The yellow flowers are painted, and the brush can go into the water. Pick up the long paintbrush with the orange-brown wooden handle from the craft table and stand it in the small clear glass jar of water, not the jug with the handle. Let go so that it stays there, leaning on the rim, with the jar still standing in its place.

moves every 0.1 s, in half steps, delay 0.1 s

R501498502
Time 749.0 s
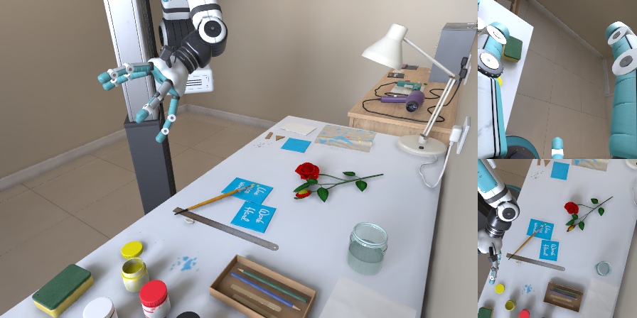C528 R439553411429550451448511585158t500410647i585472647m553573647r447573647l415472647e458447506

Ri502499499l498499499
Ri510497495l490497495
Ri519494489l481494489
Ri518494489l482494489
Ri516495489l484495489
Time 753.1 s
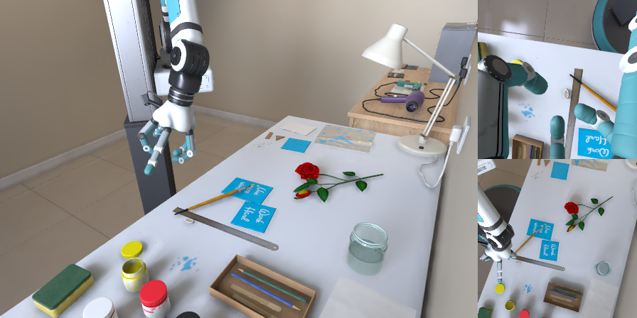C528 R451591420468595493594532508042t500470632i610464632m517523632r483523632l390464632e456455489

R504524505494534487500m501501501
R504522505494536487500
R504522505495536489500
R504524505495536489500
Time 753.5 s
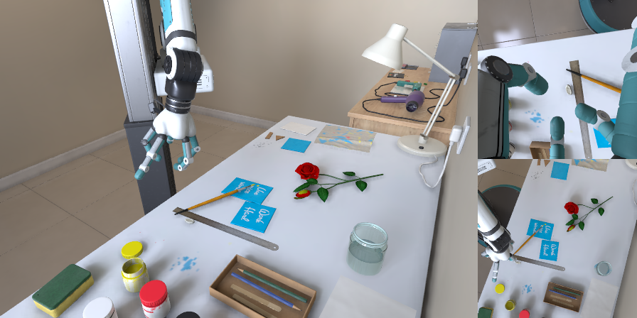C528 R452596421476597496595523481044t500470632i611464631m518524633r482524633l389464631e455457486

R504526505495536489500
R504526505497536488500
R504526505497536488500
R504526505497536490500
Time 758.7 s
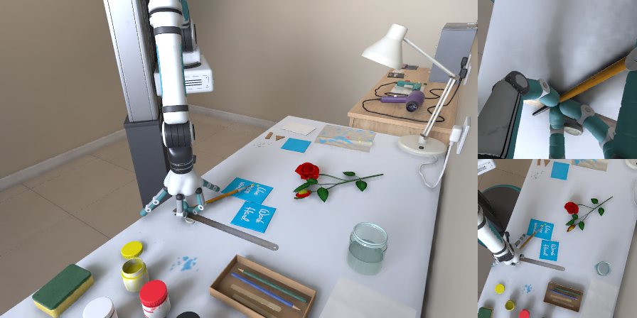C528 R459636422497600505549506413005t500489633i613463629m507508633r494507633l387463629e455481462

Rt500507496i497501503m496496497r502498497l503501503
Rt500510494i494502506m494494495r503496495l506502506
Rt500508495i493502506r504495495l507502506
Ri493502506l507502506
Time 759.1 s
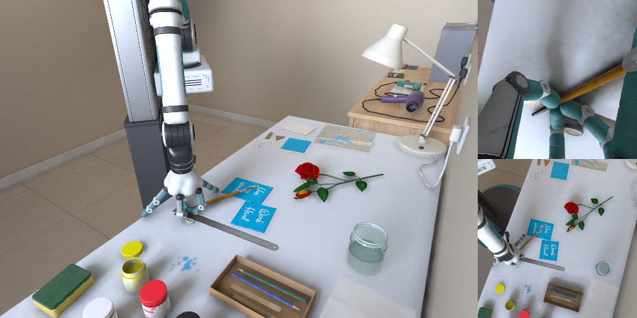C528 R459636422497600506549506413004t500492632i608465634m507509633r494508633l392465634e455482462

Rt500504498i494502505m497495496r503496496l506502505
R499504504t500502499i497501502m498496497r502497497l503501502
R499500504i500500499l500500499
R499494504
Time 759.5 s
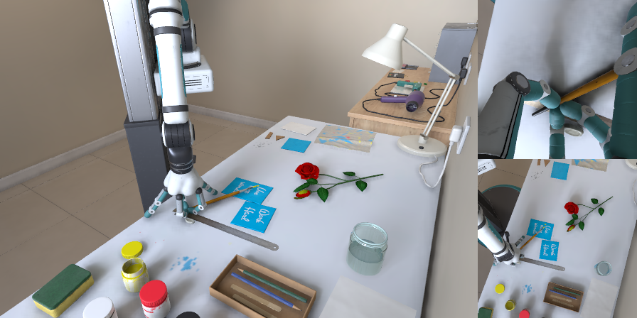C528 R459636422497600506549507413004t500491632i603467638m507509633r494508633l397467638e455481462

R501488504i503499497m497495497l497499497
R501480502
R500472500i505498496r503497497l495498496
R501468502
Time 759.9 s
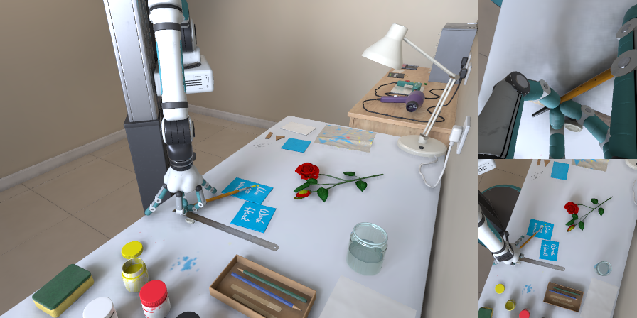C528 R459632422497600506549507413004t500491632i602467639m507509633r494508633l398467639e455479464

R501466502
R501466502
R501472502
R501480502
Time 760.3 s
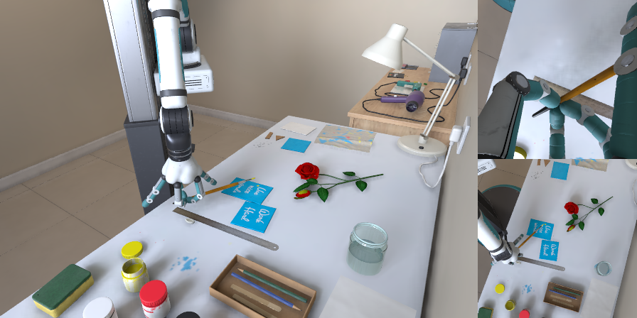C528 R459626422497600506549507413004t500491632i604466637m507509633r494508633l396466637e455475467

R501488502t500502499m497495495
hold
hold
hold
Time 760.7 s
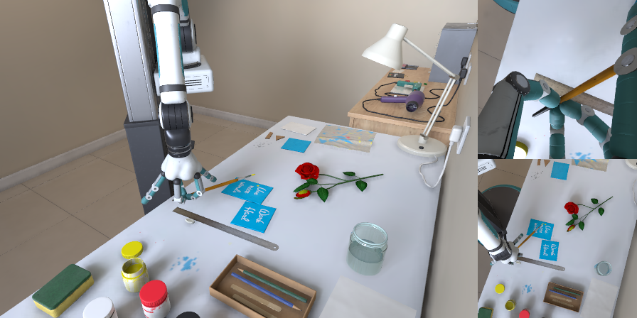C528 R459624422497600506549507413004t500491632i604466637m507508633r494508633l396466637e455473468

R504484499498496501500
R507468496494494502500
R514452492491490505500
R523440487489486505500
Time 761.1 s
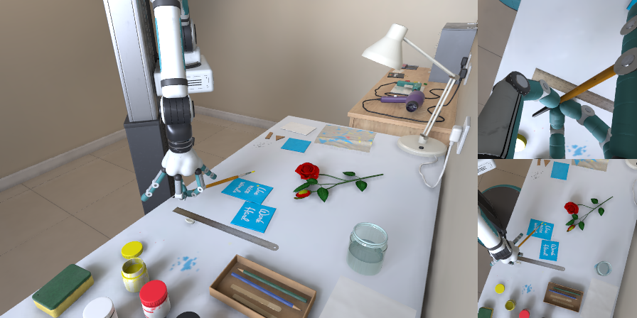C528 R460618421495600502552504415004t500491632i604466637m507508633r494508633l396466637e456469472

R536428479485482506500
R543420471482478509500
R552418464480474510500
R557422460480474510500
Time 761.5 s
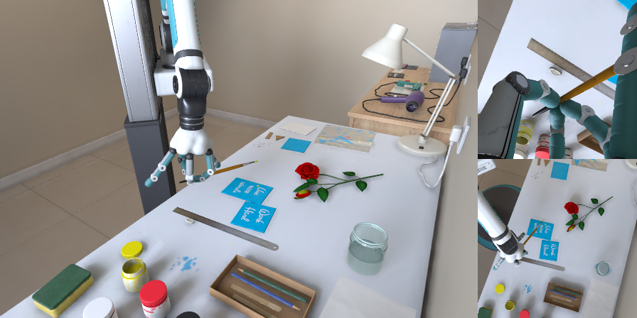C528 R468604416490599490563499423004t500491632i604466637m507508633r494508633l396466637e459462480

R561428459480474510500
R562434457480474510500
R566438454478474511500
R567440451478476509500
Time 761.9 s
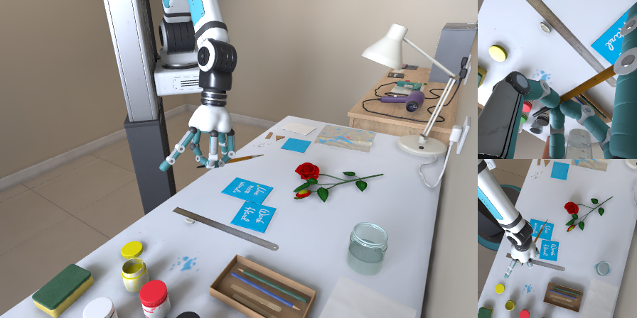C528 R482588404486595471579493439004t500491633i604466637m507508633r494508633l396466637e465456490

R569444451478476509500
R571448450478478509500
R573450449478478509500
R572452448478480509500
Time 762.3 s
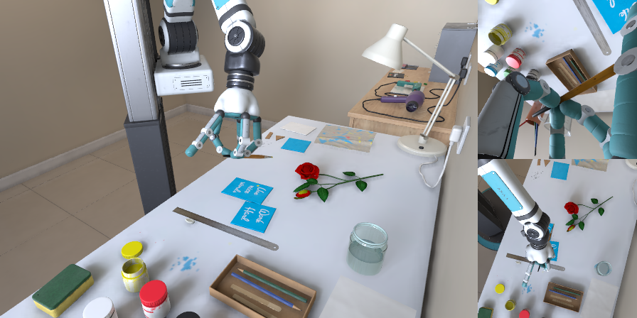C528 R496577394486589456588490453004t500491633i604466637m507508633r494508633l396466637e468456491

R572456448477482507500
R574458447477482507500
R574460447477482507500
R573462445474482505500m497494495r502496497
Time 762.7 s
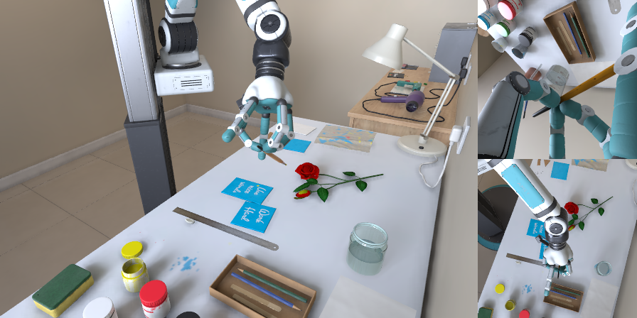C528 R512568382488579440594489468004t500491633i604466637m507508633r494508633l396466637e474459490

R575464444474484505500
R575468444476486505500
R577470444476486503500
R577474442476486503500
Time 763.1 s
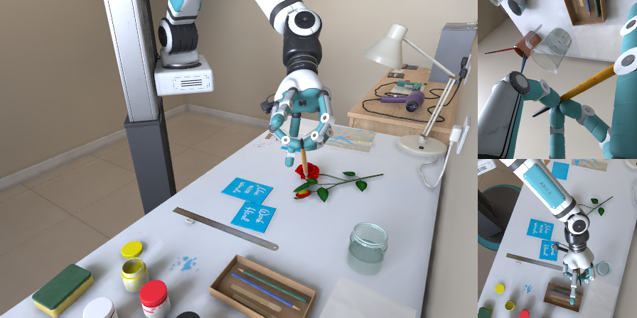C528 R529561369493567426597489481004t500491633i604466637m507508633r494508633l396466637e481465487

R577476442475486501500
R575480443475488501500
R570484448477490500500
R561490453479492500500
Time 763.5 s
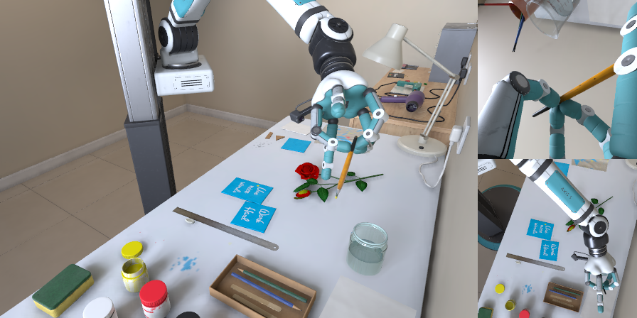C528 R546556356499554416599488492004t500491633i604466637m507508633r494508633l396466637e489475481

R549494461482492497500
R539496470487494498500
R529496477491496496500
R520498484
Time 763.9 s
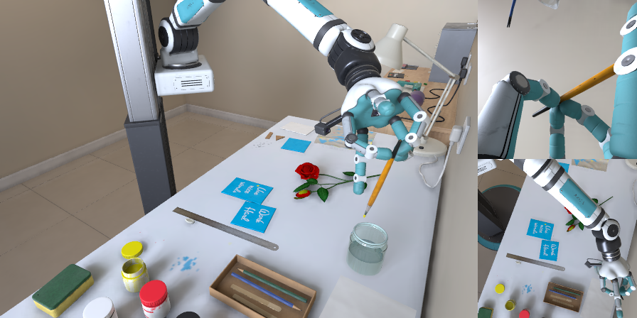C528 R557555348504544410599487497004t500491633i604466637m507508633r494508633l396466637e495486477

R508500493497500497500
R500498500498500499500
hold
hold
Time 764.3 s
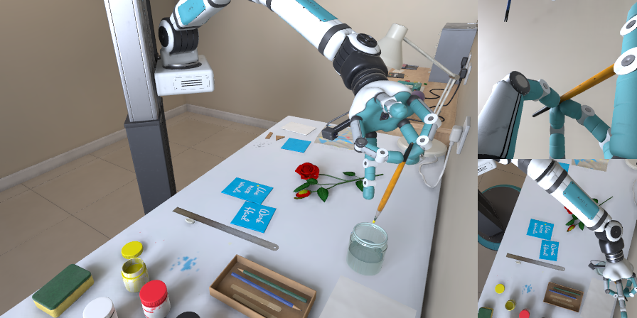C528 R560555346505542409599485498004t500491633i604466637m507508633r494508633l396466637e496489475

hold
hold
R496498501
hold
R496496501
R496496501
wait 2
R497510503503500497500
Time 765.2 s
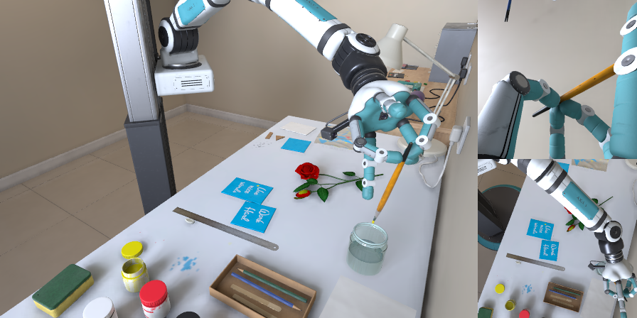C528 R559555346505542409599485498004t500491633i604466637m507508633r494508633l396466637e496489475

R497526503509500495500
R497542503512502492500
R499552504512502492500
R500560506
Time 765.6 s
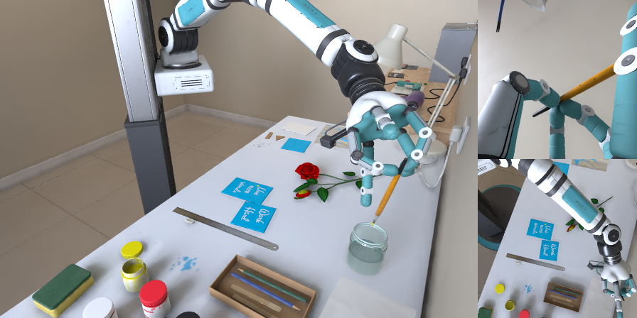C528 R559562346506548412598481496004t500491633i604466637m507508633r494508633l396466637e496491474

R500560506
R500554506
R497548505
R497544505
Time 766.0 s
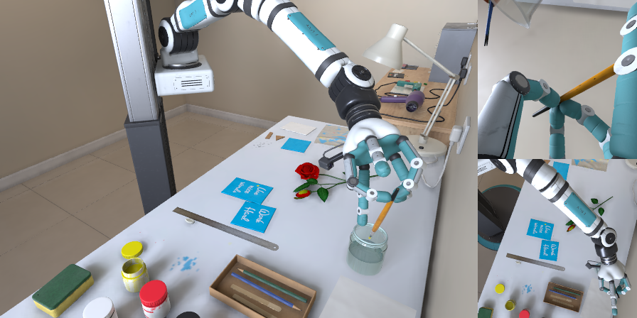C528 R559576347506550413598481496004t500491633i604466637m507508633r494508633l396466637e498498472

R499536504r501496497
R499530504
R499522504501500498500
R497518505
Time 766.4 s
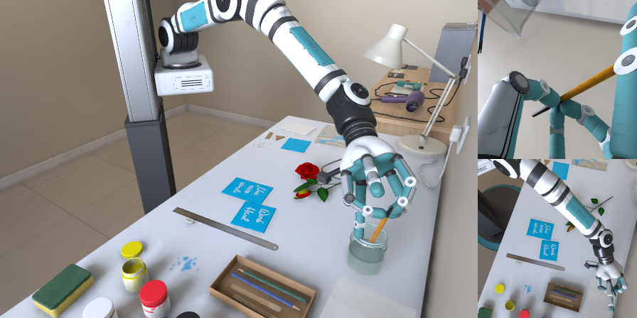C528 R560583347506550413598481496004t500491633i604466637m507508633r494508633l396466637e499502471

R497510503500500500500
R498504501
hold
hold
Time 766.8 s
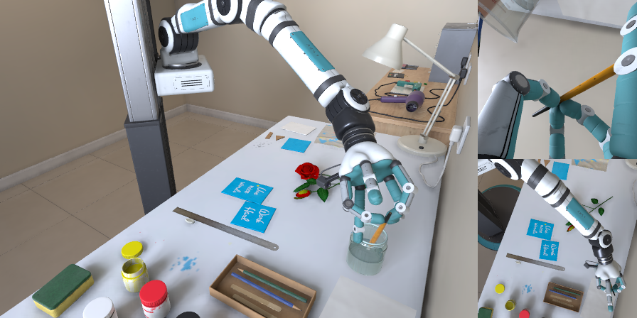C528 R560586347506550414598480496004t500491633i604466637m507508633r494508633l396466637e500504471

R497498503
Rm498496497r501497498
R497496503t500501500i501500499m499499499r500499499l499500499
R497496505t500499500i501500500m500501500r500501500l499500500
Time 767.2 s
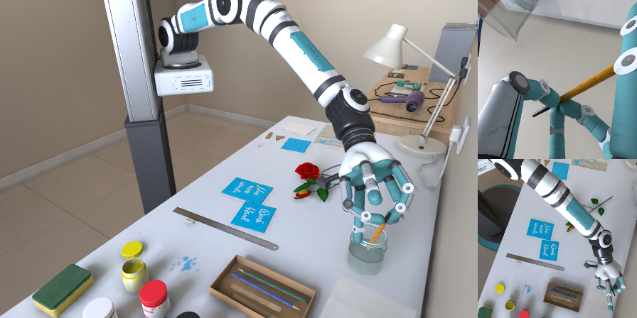C528 R560586348506550414598480496004t500491633i604466637m507508633r494508633l396466637e500504471

R497496505m501501500
R499494504t500499500r499501500
R499494504t500498500i500499500m501501500l500499500
R498494507t500496500i501499499m501503500r498503500l499499499
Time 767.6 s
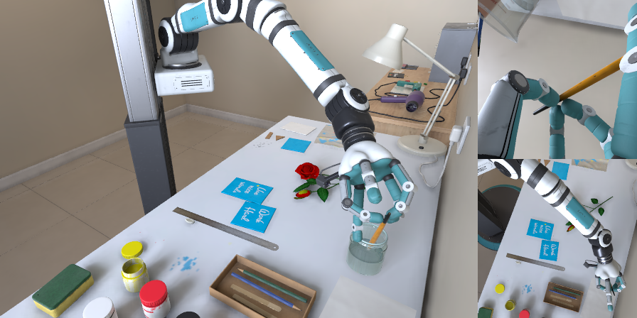C528 R560585348506550414598480496007t500489633i604466637m508509633r493509633l396466637e500503471

R495488518502498501500t500493500i505498496m503505500r497505500l495498496
R493480531503498503500t500491500i505499495m505507500r495508500l495499495
R489472547506498505500t500490500i507498494m506509500r494509500l493498494
R485468561508496506500t500489500i504499497m506509500r493509500l496499497
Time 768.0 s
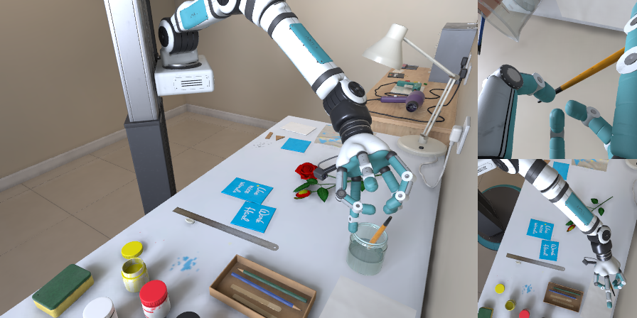C528 R559582354506552415598483497025t500479633i607465634m512516633r488516633l393465634e499495474

R475462578509496508500t500489500i504499497m507510500r493509500l496499497
R464462592510496507500t500489504i503499497m507510504r493510504l497499497
R458462598510496507500t500492504
R452466598511496509500i503499497l497499497
